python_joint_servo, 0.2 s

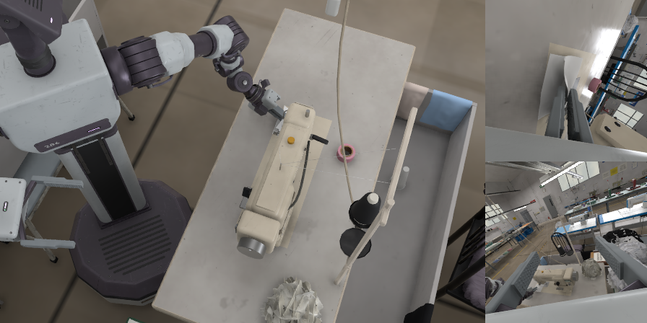R joints 90 60 -48 144 -40 -5 -49, 411 -35 1461, 43 90 -12, 89 -44 -13, 104. L joints -37 55 -65 57 62 -21 23, 56 655 785, 56 56 -61, 44 43 79, 7. Torso joints 878. Camera 870 98 2419, -40 19 -90, 41 91 1
right.servo_j([1.568, 1.044, -0.833, 2.507, -0.701, -0.090, -0.850])
right.gripper.move(0.104)
left.servo_j([-0.641, 0.954, -1.138, 0.999, 1.090, -0.375, 0.402])
left.gripper.move(0.007)
torso.move(0.878)

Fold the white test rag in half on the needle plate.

right.servo_j([1.638, 0.896, -0.943, 2.485, -0.804, -0.200, -0.669])
left.servo_j([-0.645, 0.975, -1.137, 1.023, 1.089, -0.382, 0.401])
left.gripper.move(0.030)
torso.move(0.879)
